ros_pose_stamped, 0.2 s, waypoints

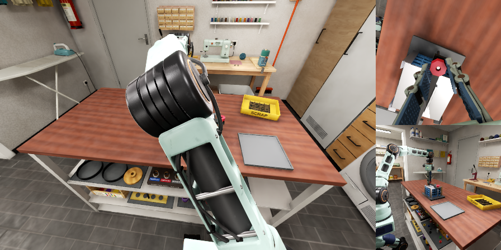R 521 227 151, 0 0 -100, 80 60 0, 30. Base. Head 6 40. Camera 4 144 520, 76 8 -64, 11 -99 0
pose: {position: {x: 0.5205, y: 0.2269, z: 0.1511}, orientation: {x: -0.446, y: -0.895, z: -0.001, w: 0.001}}
gripper: {position: 0.0300}
base: {forward: 0.0000, left: 0.0000, turn_left: 0.000}
head: {pan: 0.106, tilt: 0.699}

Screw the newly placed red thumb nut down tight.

pose: {position: {x: 0.5215, y: 0.2280, z: 0.1472}, orientation: {x: -0.519, y: -0.855, z: -0.001, w: 0.001}}
gripper: {position: 0.0199}
head: {pan: 0.104, tilt: 0.698}
